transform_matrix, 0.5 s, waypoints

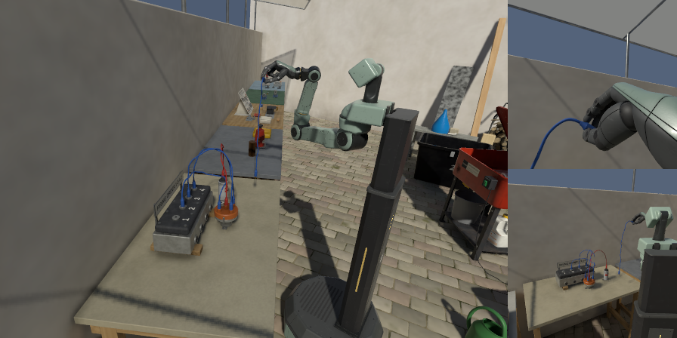R 587 2 672, 53 65 -55, 73 -2 69, 10, tips 20 39 149, 32 67 151, 8 68 150, -14 52 68. Base. Camera -307 1398 870, 51 -76 -40, -82 -57 4
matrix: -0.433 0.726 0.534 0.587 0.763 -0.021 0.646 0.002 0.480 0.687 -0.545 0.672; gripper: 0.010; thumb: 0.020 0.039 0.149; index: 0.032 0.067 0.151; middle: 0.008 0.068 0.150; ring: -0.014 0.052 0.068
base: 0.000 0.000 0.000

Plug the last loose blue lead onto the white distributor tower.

matrix: -0.432 0.726 0.534 0.587 0.763 -0.021 0.646 0.002 0.481 0.687 -0.545 0.672; gripper: 0.000; thumb: 0.022 0.059 0.142; index: 0.030 0.058 0.147; middle: 0.008 0.059 0.146
